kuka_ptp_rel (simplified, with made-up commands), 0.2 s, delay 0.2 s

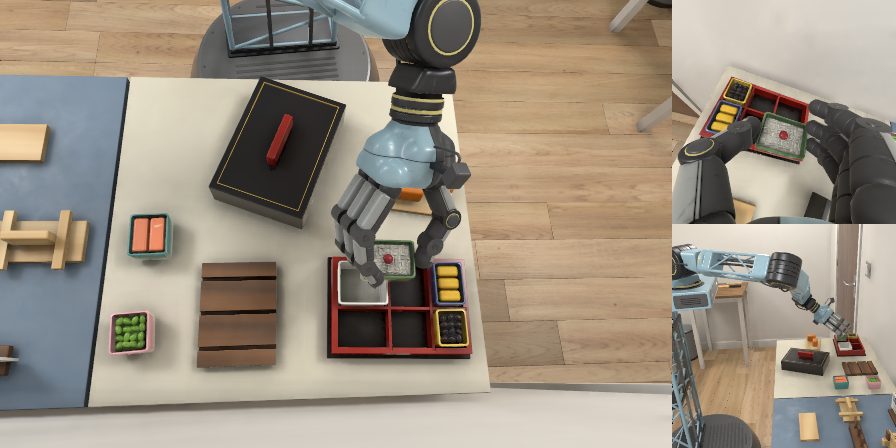R joints 39 89 60 113 26 -71 2, 806 59 126, 73 -15 -66, 2 -97 25, 61, tips 0 -44 176, 30 40 178, 0 40 178, -30 43 178. Torso joints 709. Camera 939 -83 703, -31 12 -94, 16 98 7

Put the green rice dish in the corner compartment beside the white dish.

PTP_REL {A1 -0.23, A2 0.76, A3 -0.18, A4 -4.02, A5 0.22, A6 3.07, A7 -1.74}
GRIP(58.6)
SET_torso({t1 0.8})
